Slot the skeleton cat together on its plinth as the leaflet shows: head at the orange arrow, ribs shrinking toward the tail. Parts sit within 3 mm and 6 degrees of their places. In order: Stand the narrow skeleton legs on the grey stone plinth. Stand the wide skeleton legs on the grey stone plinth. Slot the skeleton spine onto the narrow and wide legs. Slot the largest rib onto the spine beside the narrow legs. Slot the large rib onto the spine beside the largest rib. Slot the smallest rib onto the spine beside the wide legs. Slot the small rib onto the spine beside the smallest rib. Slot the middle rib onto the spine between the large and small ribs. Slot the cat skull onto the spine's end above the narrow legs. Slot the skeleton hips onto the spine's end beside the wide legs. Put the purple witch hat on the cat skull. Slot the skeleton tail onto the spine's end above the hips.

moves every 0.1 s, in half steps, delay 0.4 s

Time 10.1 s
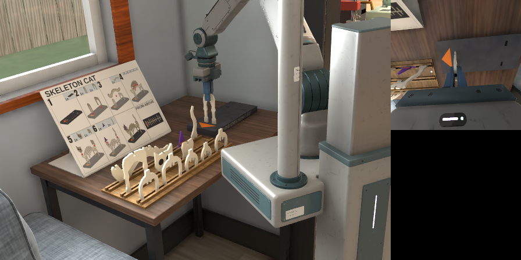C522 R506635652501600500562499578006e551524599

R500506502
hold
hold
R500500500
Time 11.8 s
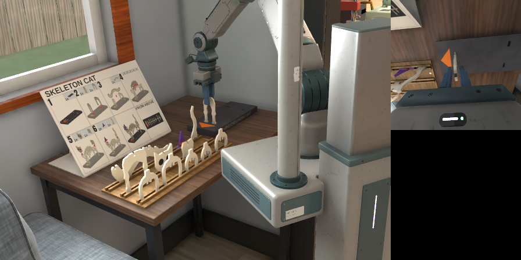C522 R506637652501600500562500579018e550525600

R456468409500464500500
R450484402500462500500
R450494400500460500500
R450498400498460500500
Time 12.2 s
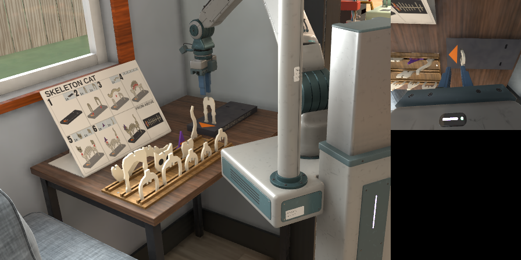C522 R503626647501600500553500585023e552519594

R450500400498462500500
R450500402500462502500
R450500402500462502500
R450498400500462500500
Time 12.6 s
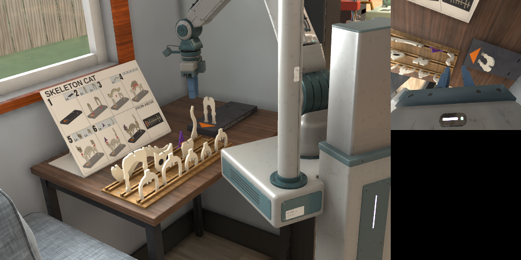C522 R491622625501600500524500597028e550513585

R450498400498462500500
R450500400498460500500
R450500402500462500500
R450498400500462500500
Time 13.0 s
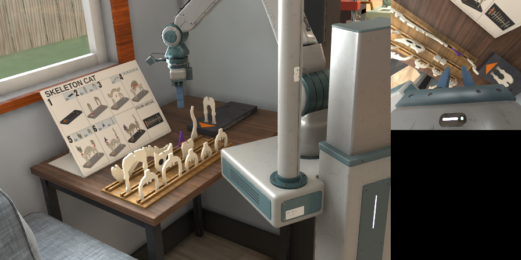C522 R480622604500600500497500600028e546511578

R450498400498462500500
R450500402498462500500
R450502402500460500500
R450504402500462502500e452522493
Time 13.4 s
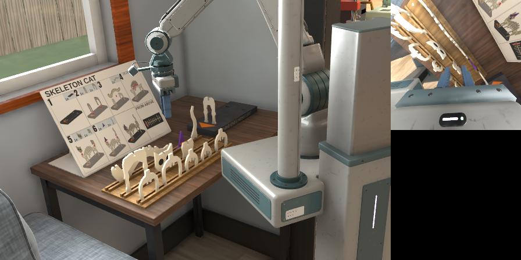C522 R468622583501600501469500595028e539511574

R452512403498462502500
R457528417498466500500
R466544429500470500500
R479552453500478500500
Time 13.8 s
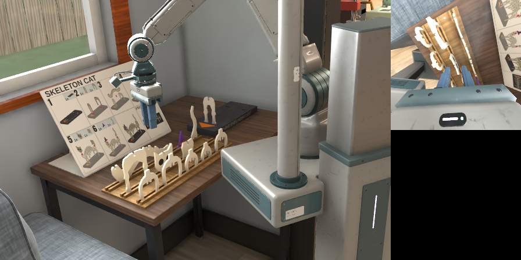C522 R457622562501600501443500582028e531514572

R489552476498486502500
R494542491498492502500
R499532496
R500520498500498500500
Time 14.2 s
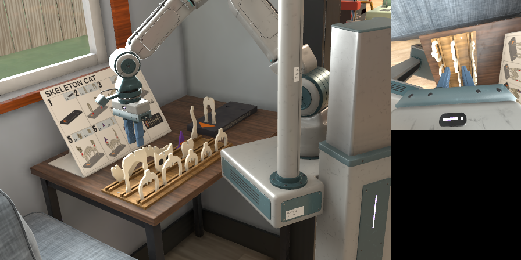C522 R449629545501600500425500566028e518521570

R500512500
hold
R502502500
hold
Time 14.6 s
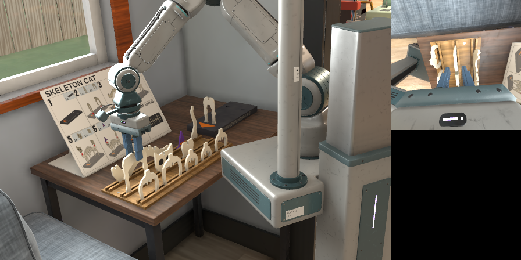C522 R448637543500600500422500562028e512525571

hold
R500500502500500500472
hold
R500500500
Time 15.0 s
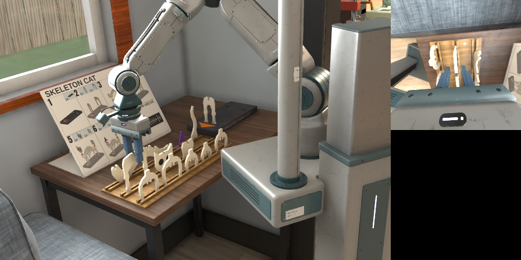C522 R447638543500600500422500562028e511526571

hold
R502494498
R502474500
R502448500
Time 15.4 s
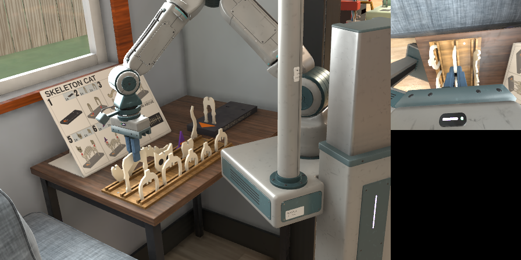C522 R447638544500600500422500562006e511526571

R502420500
R501404504500502500500
R504396511500506500500
R513400526500512500500
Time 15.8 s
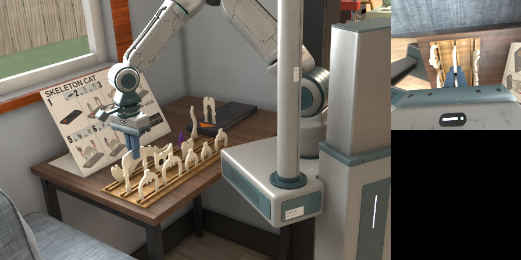C522 R447635544500600500422500562006e512525570

R529420553500520498500
R544446579500526498500
R553470594500530500500
R556484597500530500500
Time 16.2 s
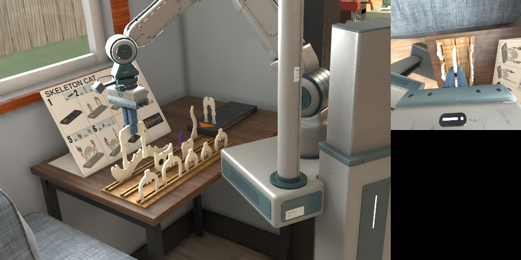C522 R448615545500600500424500564006e522518568

R556494597500528500500
R556498599502528500500
R556498599502530500500
R556496599500530500500
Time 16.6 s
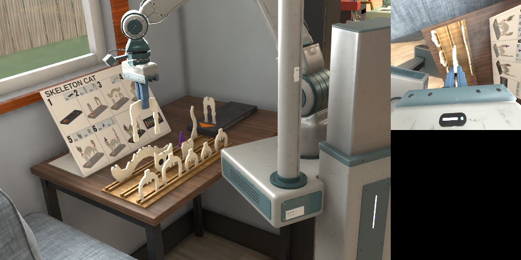C522 R458604561500600500437500578006e536510567

R556498599500530500500
R556498599502530500500
R556498597502530498500
R554498599500530500500
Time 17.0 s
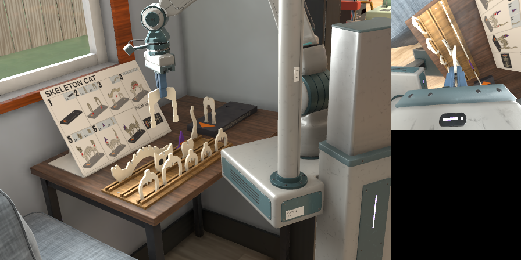C522 R470604582499600500455500589006e547506567

R556498599500528500500
R556496599502528500500
R556496599502530500500
R556498599500530500500
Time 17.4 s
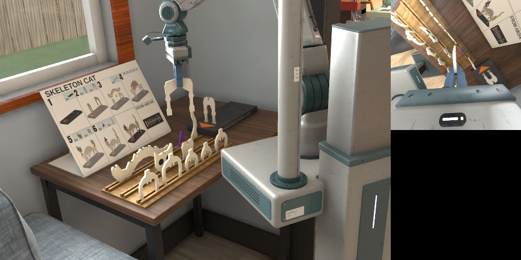C522 R483603602500600500476500597006e553505568

R556498599500530500500e518514541
R556498599502528500500
R556498599502528500500
R556498597502530500500
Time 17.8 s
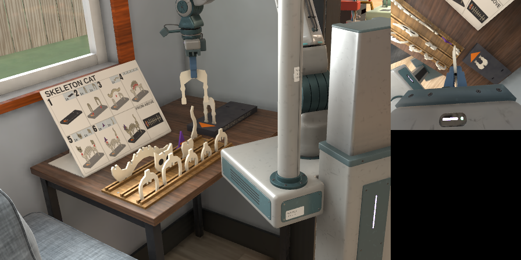C522 R495602623499600500497500600006e557506572

R556498599500530500500
R556498599500530500500
R556498599502530500500
R556500599502528500500
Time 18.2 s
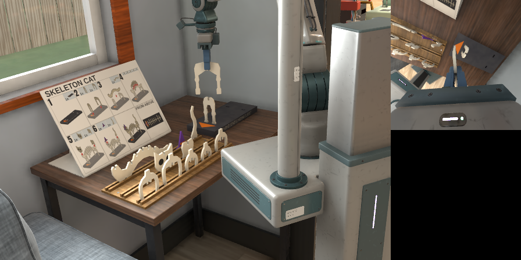C522 R507602644500600501518499598006e560509581

R556506597502528500500
R555520595500530500500
R549542584500528500500
R540566568502524500500
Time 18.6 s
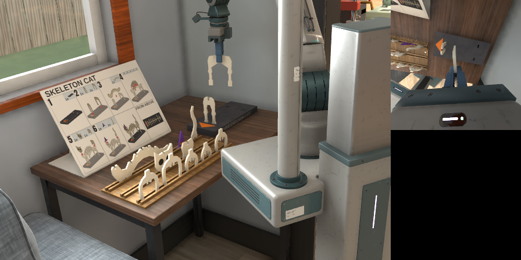C522 R520601664500600501539499592006e562515591

R522584540502516500500
R507588515502508500500
R500580500
R500564498
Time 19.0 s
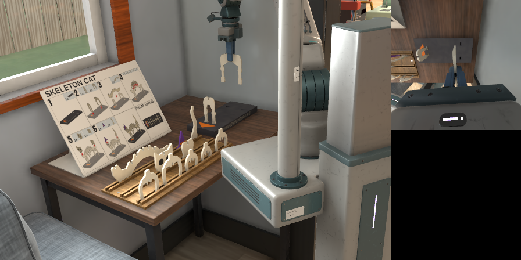C522 R531607683500600501557499582006e564525603

R500546500500500500500
R500534500
R500522498
R500512498
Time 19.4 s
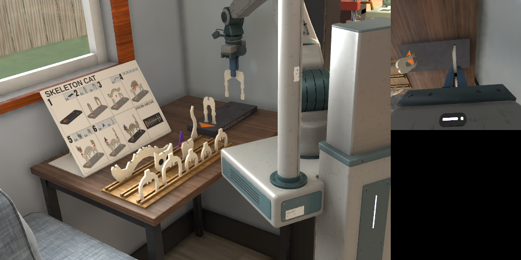C522 R533625686500600502562498579006e563532610

R500504500
hold
R500500500
hold
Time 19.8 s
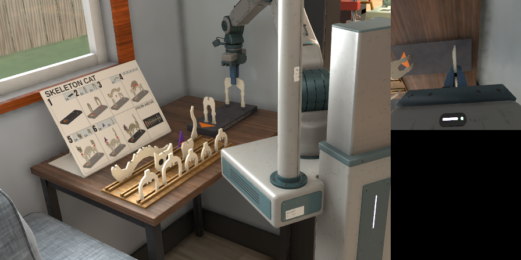C522 R533631686501600502562498579006e563535612

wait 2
R502500498
R502504498
R502508498
R502510498
R500510500
R500512500
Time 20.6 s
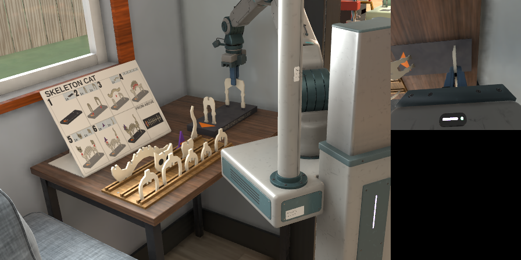C522 R533632686501600502562498579006e563535613

R500512500
R500512500
R500510500
R500512500
